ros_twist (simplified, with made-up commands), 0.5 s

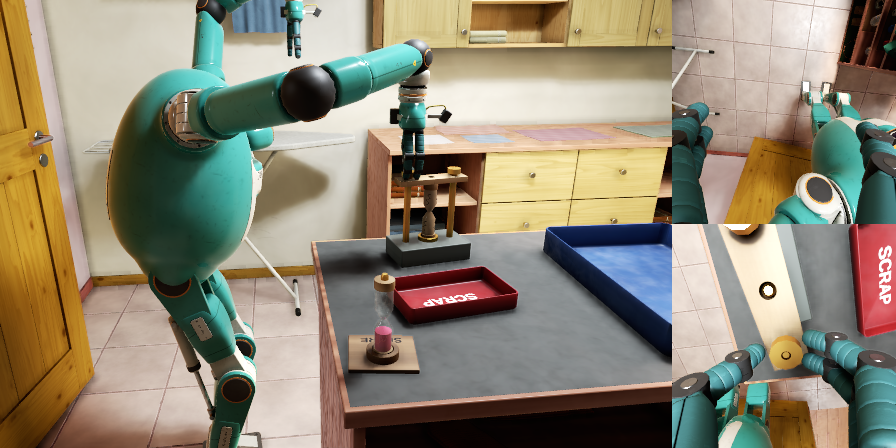R 471 -310 1072, 0 0 -100, -12 -99 0, 33, tips 0 -26 145, 12 24 146, -12 24 146. L 289 331 1297, 0 0 -100, 0 -100 0, 126, tips 0 75 145, 12 -74 147, -12 -74 147. Base. Camera 127 -1403 1355, 15 93 -34, 99 -16 -1

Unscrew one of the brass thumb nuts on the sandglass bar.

right_twist: {linear: {x: -0.002, y: 0.003, z: 0.000}, angular: {x: 0.00, y: 0.00, z: 0.23}}
right_gripper: {position: 0.023}
right_thumb: {thumb_x: 0.000, thumb_y: 0.010, thumb_z: 0.000}
right_index: {index_x: 0.000, index_y: -0.011, index_z: 0.000}
right_middle: {middle_x: 0.000, middle_y: -0.011, middle_z: 0.000}
left_twist: {linear: {x: 0.000, y: 0.000, z: 0.000}, angular: {x: 0.00, y: 0.00, z: 0.00}}
left_gripper: {position: 0.126}
left_thumb: {thumb_x: 0.000, thumb_y: 0.000, thumb_z: 0.000}
left_index: {index_x: 0.000, index_y: 0.000, index_z: 0.000}
left_middle: {middle_x: 0.000, middle_y: 0.000, middle_z: 0.000}
cmd_vel: {linear: {x: 0.000, y: 0.000}, angular: {z: 0.000}}
